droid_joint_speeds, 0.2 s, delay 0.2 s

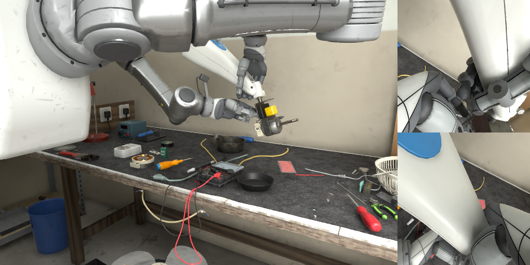R joints 74 65 -58 115 87 -83 71, 611 -197 305, -40 18 -90, 91 -1 -40, 3, tips 18 43 130, 25 66 133, 6 59 131, -11 65 129. L joints 93 20 -117 90 -25 -45 -135, 641 -243 242, 11 -96 -24, -99 -13 8, 6, tips 16 -34 134, 17 -67 135, 7 -47 80, -11 -43 71. Torso joints 677. Camera -220 -582 389, 82 53 -22, 54 -84 -1

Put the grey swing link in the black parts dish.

[0.00, 0.00, 0.00, 0.00, 0.00, 0.00, 0.00, 1.00, 0.000, 0.000, 0.000, 0.000, 0.000, 0.000, 0.000, 0.000, 0.000, 0.000, 0.000, 0.000, 0.00, 0.00, 0.00, 0.00, 0.00, 0.00, 0.00, 1.00, 0.006, -0.008, 0.000, 0.005, 0.015, 0.001, 0.000, 0.000, 0.000, 0.000, 0.000, 0.000, 0.000]
